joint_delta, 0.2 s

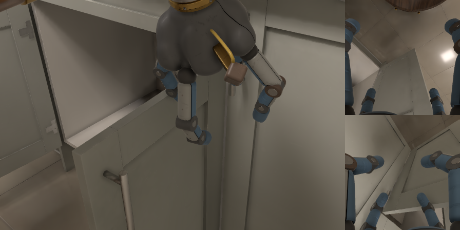R joints 4 -44 61 126 39 -79 -105, 90 -659 575, 22 -24 -95, 57 82 -7, 101, tips 0 -61 179, 60 0 179, 0 60 178, -60 0 179. L joints -23 -4 -13 116 0 -111 -1, 406 -12 534, 0 -2 -100, -80 60 -1, 195, tips 0 110 179, 110 0 179, 0 -110 179, -110 0 179. Torso joints 342. Camera -385 -564 866, 84 -4 -54, -7 -100 -4

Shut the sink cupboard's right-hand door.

R515493490444553553447498t500500500i500500500m500500500r500500500
